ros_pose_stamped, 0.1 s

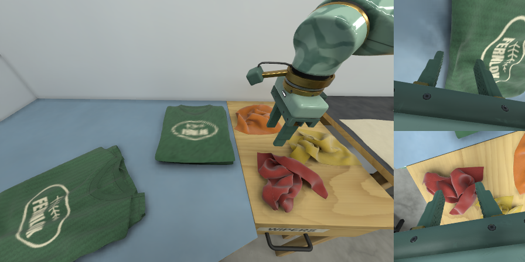R 462 -191 1010, 7 -1 -100, 100 -7 7, 50. L 277 498 871, 18 -29 -94, 48 -81 34, 50. Base. Head 0 43. Camera 205 0 1252, 73 0 -68, 0 -100 0
right_pose: {position: {x: 0.4615, y: -0.1911, z: 1.0098}, orientation: {x: 0.730, y: 0.683, z: 0.022, w: 0.030}}
right_gripper: {position: 0.0504}
left_pose: {position: {x: 0.2769, y: 0.4979, z: 0.8708}, orientation: {x: 0.950, y: 0.260, z: 0.051, w: 0.164}}
left_gripper: {position: 0.0499}
base: {forward: 0.0000, left: 0.0000, turn_left: 0.000}
head: {pan: 0.001, tilt: 0.751}

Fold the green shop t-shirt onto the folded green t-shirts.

right_pose: {position: {x: 0.4606, y: -0.1656, z: 1.0094}, orientation: {x: 0.755, y: 0.654, z: 0.021, w: 0.025}}
left_pose: {position: {x: 0.2784, y: 0.4979, z: 0.8997}, orientation: {x: 0.952, y: 0.260, z: 0.048, w: 0.157}}
base: {forward: 0.0000, left: -0.0002, turn_left: 0.000}
head: {pan: 0.003, tilt: 0.752}
